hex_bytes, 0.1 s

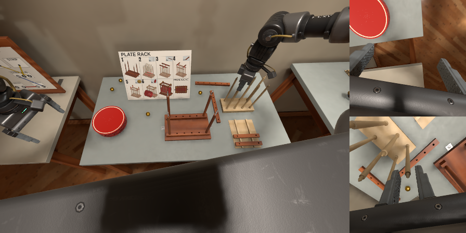R 335 555 480, 0 100 0, -48 0 -88, 26. L -439 440 210, 0 100 0, -33 0 -94, 110. Base. Head -11 61. Camera 1572, 0 88 48, 100 0 0

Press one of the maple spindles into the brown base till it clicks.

7FE808844800800800FF4800800800800800800000800800800800800
